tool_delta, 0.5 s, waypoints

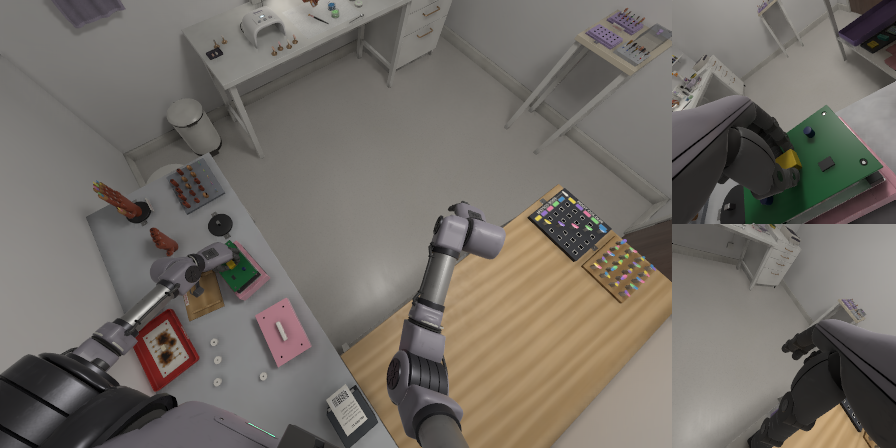R 337 737 279, 0 100 0, 38 0 93, 96, tips 15 -12 123, 26 105 124, 5 106 125, -16 106 122, -40 102 103. L -363 912 205, 0 100 0, -71 0 -70, 17, tips 15 -30 124, 22 -62 125, 5 -62 125, -12 -43 56, -28 -40 51. Base. Camera 1052, 0 93 36, 100 0 0

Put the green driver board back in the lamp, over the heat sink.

L499502508500500500485t501486496i499508498m500506498r500500500l500501500 B500500500
